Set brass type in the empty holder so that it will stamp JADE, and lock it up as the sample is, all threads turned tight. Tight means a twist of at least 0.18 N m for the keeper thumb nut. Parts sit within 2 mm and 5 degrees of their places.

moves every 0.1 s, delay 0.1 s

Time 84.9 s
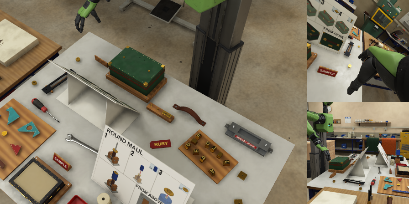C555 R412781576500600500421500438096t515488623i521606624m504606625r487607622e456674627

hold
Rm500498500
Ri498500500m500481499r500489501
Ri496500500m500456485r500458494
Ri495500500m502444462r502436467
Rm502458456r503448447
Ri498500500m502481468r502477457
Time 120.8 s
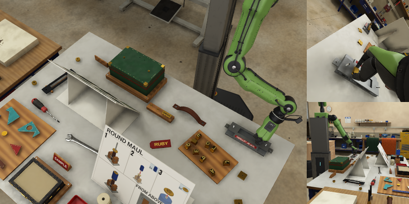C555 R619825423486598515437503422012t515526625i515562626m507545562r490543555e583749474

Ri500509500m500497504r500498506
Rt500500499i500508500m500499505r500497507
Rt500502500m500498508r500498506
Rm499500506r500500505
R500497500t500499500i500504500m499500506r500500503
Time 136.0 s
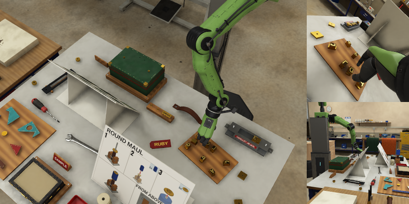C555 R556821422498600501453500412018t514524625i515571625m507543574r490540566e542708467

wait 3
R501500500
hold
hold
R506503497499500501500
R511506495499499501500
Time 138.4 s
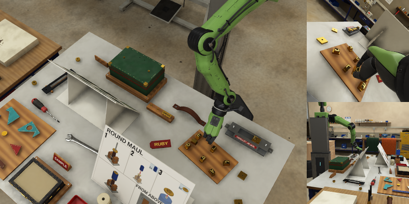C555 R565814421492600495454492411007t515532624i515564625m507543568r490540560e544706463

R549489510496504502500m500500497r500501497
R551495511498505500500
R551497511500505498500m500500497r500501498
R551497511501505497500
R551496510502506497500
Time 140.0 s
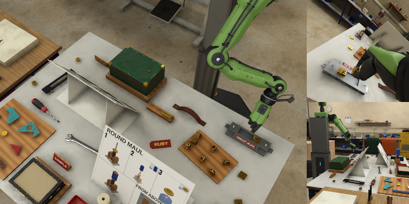C555 R611808430495600499440496420007t515532624i515564625m507544563r490542556e562737474

R500521501e500523500
R500519500e501521500
R501513500e501515500
hold
hold
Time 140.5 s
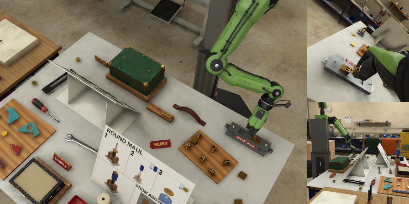C555 R611818430495600499440496420007t515532624i515564625m507544563r490542556e562747474

hold
hold
hold
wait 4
R500501501501501501500
R500504501
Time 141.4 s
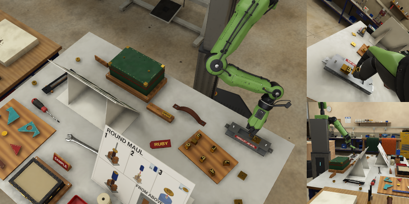C555 R612818430495600499440496420007t515532624i515564625m507544563r490542556e562747474

R500509500502500501500
R500513499502500500500
R500514499502500499500
R500511500
R502506499501500499500
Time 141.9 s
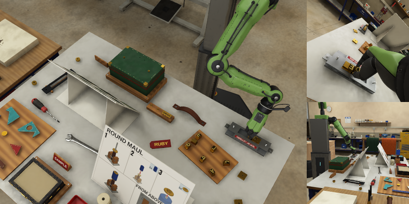C555 R611824430495600502440499420007t515532624i515564625m507544563r490542556e564750476

R503502498
hold
hold
R500500500
hold
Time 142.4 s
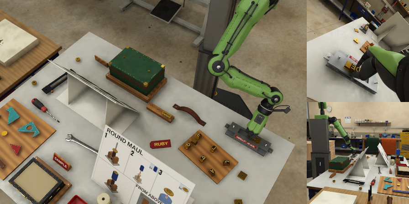C555 R612825430495600503440500420007t515532624i515564625m507544563r490542556e565750476

hold
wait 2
Rt500506499i501494499
Rt499500500i500499500
Rt500498500i500501500
Rt500497500i500503500
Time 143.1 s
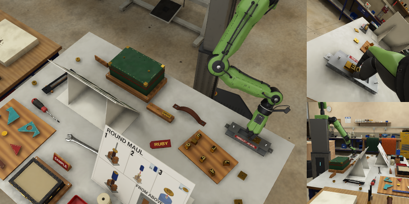C555 R612825430495600503440500420009t515531625i515565626m507544563r490542556e565750476

Rt500497500i500504500
Rt500497500
Rt500496500i500501500m500499504r500499504
Rm500499507r500498506
Rm499499508r500498508
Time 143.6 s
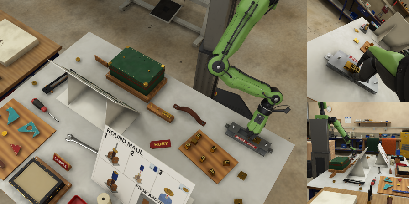C555 R612825430496600503440500420016t515525625i515568626m507543567r490541559e565750476

Rm499500506
R500497500t500498500i500502500m499500504r500500504
R500491501499500501500m500500502
R501484501498500501500m500501502
R501479500497500502500
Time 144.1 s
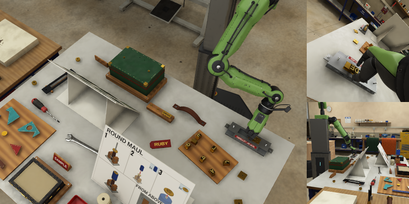C555 R612822430495600502440498420018t515523625i515570626m506543573r490540565e565750476

R495477491496493502500
R485478475494481503500
R475486463494473504500
R469496456496471504500
R465503453499473505500
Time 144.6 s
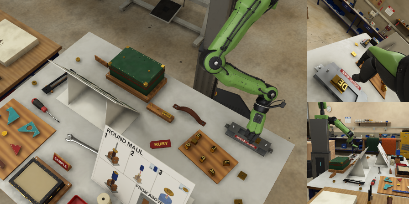C555 R604813418491599490465488407019t515523625i515571626m506544574r490540566e556735465

R464504452501475506500
R464502454503476506500
R464500456506477506500
R464500461507479505500
R463500466508482504500
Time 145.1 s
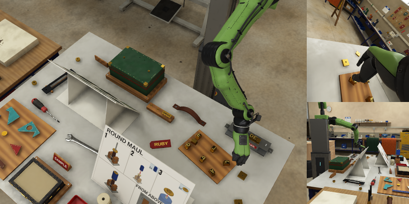C555 R584814393485598491511492401019t515523625i515571626m506544574r490540566e555709449

R463501473508483502500
R462502480507484500500
R463505488505485498500
R465510496502487496500
R473514502499490496500
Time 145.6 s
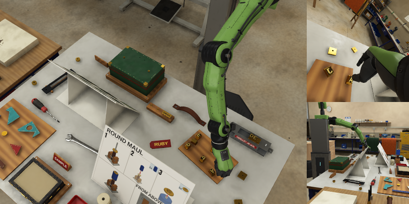C555 R562816383486599498542504409019t515523625i515571626m506544574r490540566e554711451

R483515506498494496500
R493511505499497498500
R498505503499499499500
hold
R500500500500500500500
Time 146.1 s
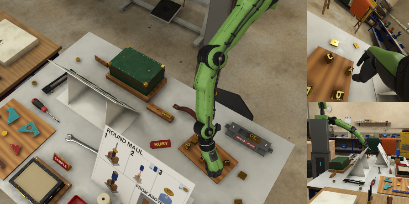C555 R558821385490599495548500412019t515523625i515571626m506544574r490540566e553719456

R500499500
hold
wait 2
R505502504
R510506507501500500500
R508509506499500499500
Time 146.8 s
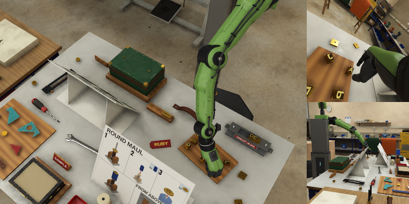C555 R558821385490599496548501412019t515523625i515571626m506544574r490540566e553719456

R503511503498500499500t500506500i500495500
R501510501498501499500t500507500i500494500
R500507500498501500500i500494500
R500503500t500506500i500494500
Rt500500499i500494500
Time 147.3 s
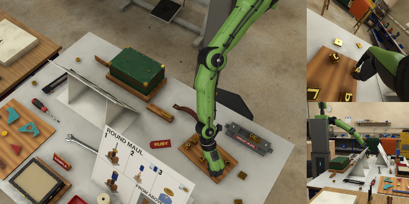C555 R560826386491599493547498412011t515529625i515566626m506544574r490540566e554725458

Rt500502499i500497499
Rt501506498i501494498m500500499r500500499
Rt501512497i501492497m500500497r500500497
R500496500501499500500t502514497i502490497
R500490500502499500500m500500497r500500497
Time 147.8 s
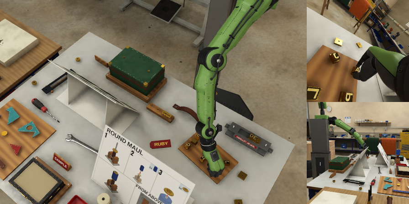C555 R560826386491599493547498412009t515530624i515563625m506544573r490540565e554725458

R500481499504500501500t501512497i501489497m500500497r500500497
R501477498506501503500m500500497
R506481498503506507500m500500497r500500497
R509488499498511511500
R511491501494513512500m500500497r500501497
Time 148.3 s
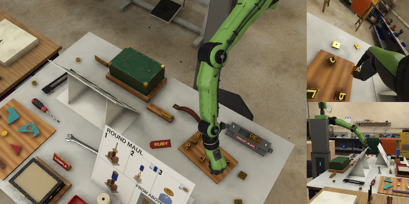C555 R561818386484599499542506410008t515531624i515563626m506544568r490540560e553709450

R511490503491513511500
R514489507489514508500
R517490513488514506500m500500497r500501499
R523492522488515502500
R530495531490517498500
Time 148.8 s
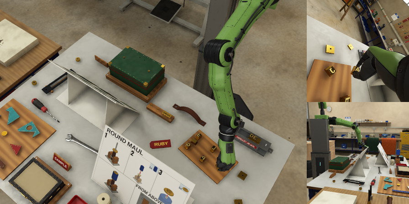C555 R568813388468594489520496402008t515531624i515563626m506544565r490541557e556704447

R535498538492518494500m500501499r500501499
R538499543494520492500
R538497544496520492500
R538496544498520492500
R538497544500521492500
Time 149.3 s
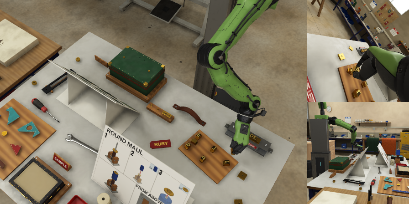C555 R589811410474596486481481404008t515531624i515563626m506545563r490543556e552723458

R537500544502522492500
R531509539504522492500
R524517532505520493500
R516518523504515495500
R510514514503509496500
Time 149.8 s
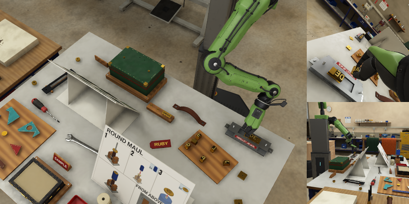C555 R606815430485599499444491417008t515531624i515563626m506545563r490543556e561745473

R504508507502504498500
hold
hold
hold
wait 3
R501501500
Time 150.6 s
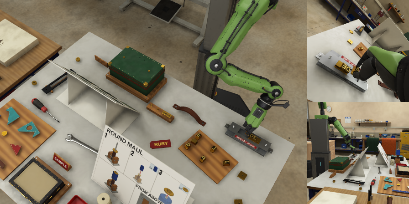C555 R607818433488599502440494420008t515531624i515563626m506545563r490543556e562748475

R501504500501499499500
R501509500
R500513499502499499500
R500513499502500499500
R501511500
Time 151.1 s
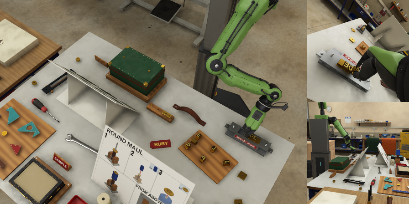C555 R608822433489599504441497420008t515531624i515563626m506545563r490543556e563749476

R502507499501500499500
R502503499
R501500499
hold
hold
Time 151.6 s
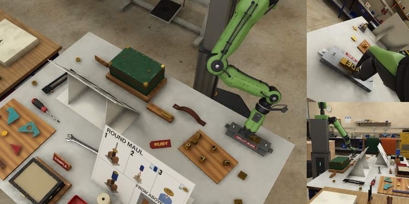C555 R608825432490599506440498420008t515531624i515563626m506545563r490543556e564750477

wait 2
R501500500t500505498i501494498
Rt501500500i500499500
Rt500499500i500502500
Rt500498500i500503500
Rt500497500i500504500
Rt500495500i500504500m500500502r500499502
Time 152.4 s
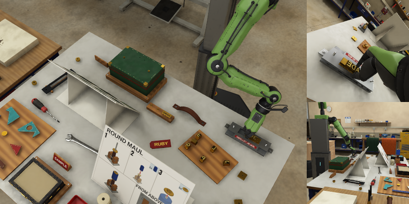C555 R608825432490599506440498420011t515529624i515565626m506545563r490543556e564750477

Rm500498506r500499505
Rm500499506r500499506
Rm500500505r500499506
Rm500500505r500499505
R500497500t501499500i500501500m500499505r500499504
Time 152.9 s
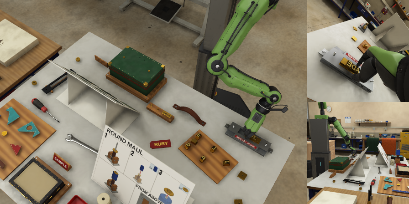C555 R608825432490599506440498420017t514524624i515570626m506544569r490541562e564750477

R500491501499500501500
R500484501498500501500m500500502
R500479501497499502500
R493478492498494506500
R481483476499486512500
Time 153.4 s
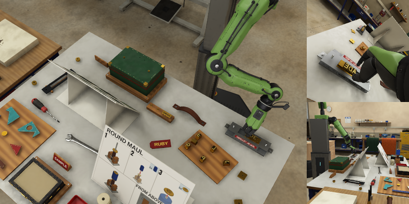C555 R608819432488599503441495419018t515524624i515571626m507543574r490540566e563748475

R470490464500480516500
R463497458502480518500
R459500457502481518500
R458500458503482517500
R461499461503483515500
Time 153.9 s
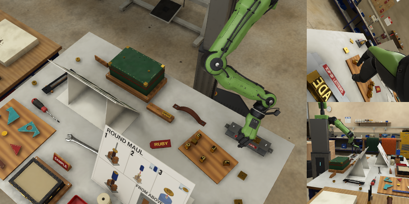C555 R591814414461592496472485405019t515524624i515571626m507543574r490540566e557735464

R465498464503485514500
R472497472503489511500
R480497481502492507500
R489497489501495504500
R495498495
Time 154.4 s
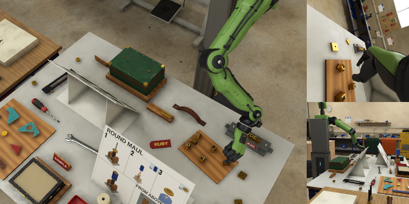C555 R574814398443582490499487401019t515524624i515571626m507543574r490540566e555726458

hold
hold
hold
B499500505
B498500518
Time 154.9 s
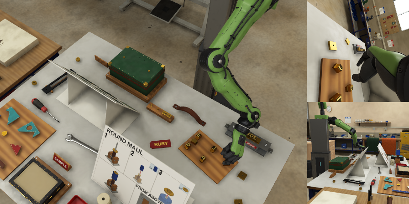C555 R573813396442581489502487401019t515524624i515571626m507543574r490540566e556725457

R501499500 B496500536
R502499500 B495500552
R503499500 B494500561
B493500562
B494500555
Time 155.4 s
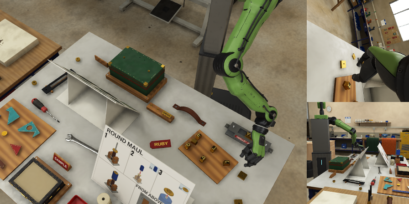C555 R598813393445581480517487402019t515524624i515571626m507543574r490540566e568725451

B496500541
R498500501 B498500522
hold
R498500500
hold
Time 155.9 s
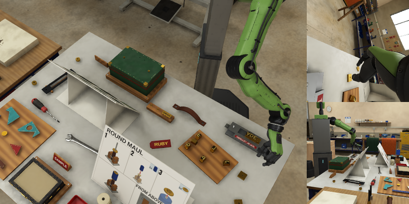C555 R613813394447581474527487405019t515524624i515571626m507543574r490540566e580725448

R500500500
hold
hold
R500500499500499500500
R497502493502494500500
R493503487504488501500
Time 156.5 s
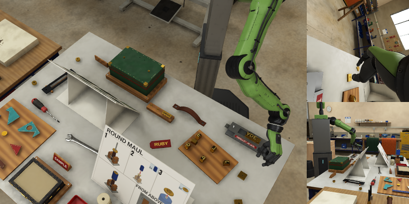C555 R612813393447581474528488405019t515524624i515571626m507543574r490540566e580725448

R490504480506482502500
R487503476509479502500
R486502475510478502500
R487500477511478502500
R488498481513480501500
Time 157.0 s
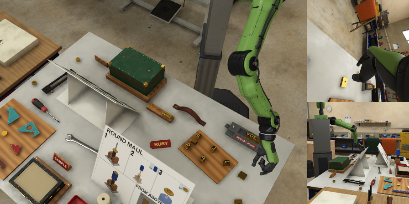C555 R607815383454583469557500418019t515524624i515571626m507543574r490540566e579714443

R487497485513481500500
R486498489513482500500
R484498494512482499500
R482499498512482497500
R480499503511482496500
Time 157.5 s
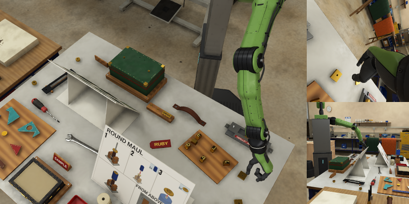C555 R598814375465590475583518448019t515524624i515571626m507543574r490540566e580708440

R478498508510482494500
R477498513509482492500
R476498518507482491500
R474500524504482490500
R474509528500485490500
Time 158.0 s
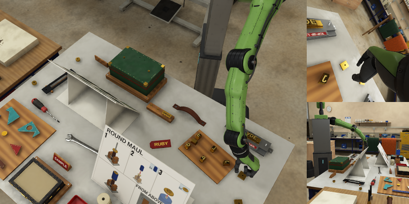C555 R588814380482596480597513478019t515524624i515571626m507543574r490540566e576714444

R477517530497488491500
R485517524496492494500
R492513516497496497500
R497507508
hold
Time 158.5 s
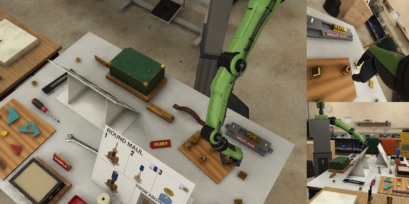C555 R579820393500597475600500497019t515524624i515571626m507543574r490540566e573726453

R500500500500500500500
hold
hold
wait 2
R499502507502499499500
R498505514503499499500
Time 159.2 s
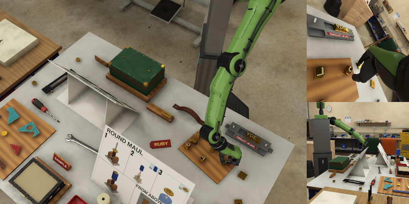C555 R579821394500597475600499497019t515524624i515571626m507543574r490540566e573727453

R498509512501500500500
R499511506498502501500t500505500i500494500
R500510502i500493500
R501506500498501501500t500505500i500493500
R500503500t499505500i500493500
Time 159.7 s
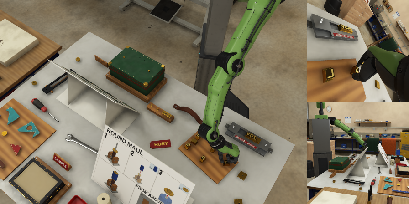C555 R578826398500597475600499496012t515528624i515565626m507543574r490540566e571729456

R500501500i501493500
Rt500501500i500496499
Rt501505498i501493497m500500499r500500499
Rt502510497i502489496m500500497r500500497
R500496500501500499500t502513496i502488496
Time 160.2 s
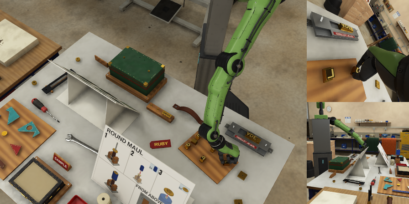C555 R578826398499597474600500496009t515528625i515561626m507544574r490540565e572729456

R499491500503499499500i502489497m500500497r500500497
R499482499505497498500t501512497m500500497r500500497
R502474497507496498500i502488496m500500497
R516468483509500502500m500500497r500500497
R533468472510505508500
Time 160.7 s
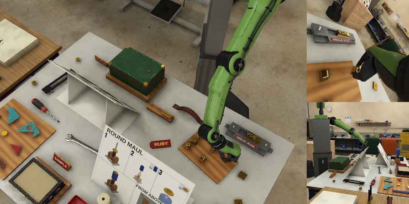C555 R578818397502598482600498499008t516529624i516561626m507544569r490540561e571725453

R546477469507511512500m500500497r500501497
R551489474503515513500
R548498481497517511500
R542503487493517508500m500500497r500501498
R537505491490517506500
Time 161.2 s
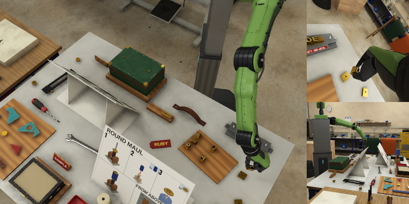C555 R601810383479597491595518476008t516529624i516561625m507544565r490541557e581706439

R534504495488517505500
R533503502488517503500m500501499r500501500
R531501509488517500500
R527500516488518498500
R522499522488519496500
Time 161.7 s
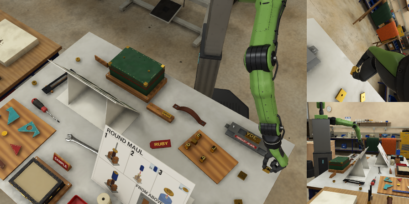C555 R619812384469593480581514444009t516529624i516561625m507545563r490543556e589700435

R517499528489520494500
R514500533491522493500
R513499538492523493500
R512497542493524493500
R513496545495526494500
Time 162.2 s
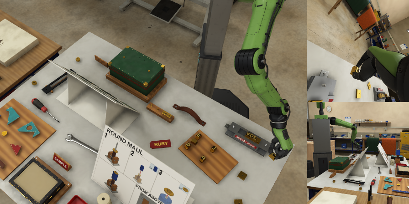C555 R628812401471592475553494416009t516529624i516561625m507545562r490543556e583709439

R513495547497527494500
R511496548499529495500
R508498547501530495500
R507503544503528496500
R506506538504523497500
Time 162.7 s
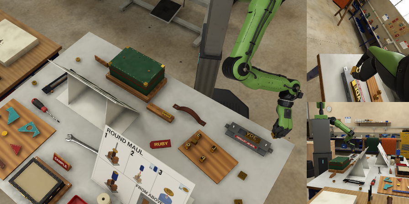C555 R634810426471595488503489401009t516529624i516561625m507545562r490543556e579733454

R506506529504517498500
R505504520503511499500
R502503510502506500500
hold
R500500500
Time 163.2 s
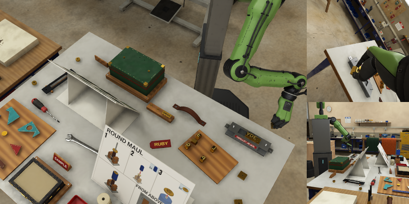C555 R636812438472596500479494402009t516529624i516561625m507545562r490543556e583746465

hold
B501500500
Rt502512497i501489497 B508500499
B522500496
B538500493
B550500491
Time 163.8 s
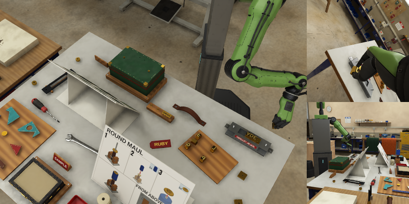C555 R639812437473596500479494402009t516529624i515561626m507545562r490543556e587747464

B556499491
R502500500 B557499490
B552500492
B543500494
B529500495
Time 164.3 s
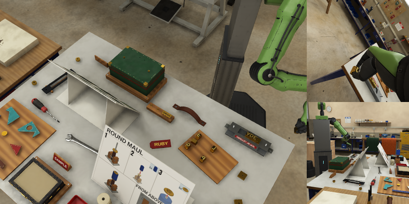C555 R664813431472596501476494403009t517530624i515562626m507545562r490543556e612747459

B514500496
B500500492
B492500479
B487500462
R498500501 B484501448
